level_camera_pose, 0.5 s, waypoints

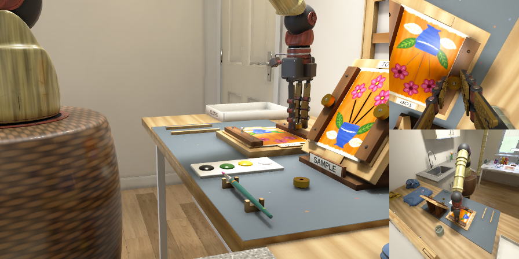R 284 201 1027, 1 100 1, 74 -1 68, 27. Base. Camera 270, 0 21 98, 100 1 0
R571550507501600501574499568027 B500500500

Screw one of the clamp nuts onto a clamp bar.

R570550507501600501594500465000
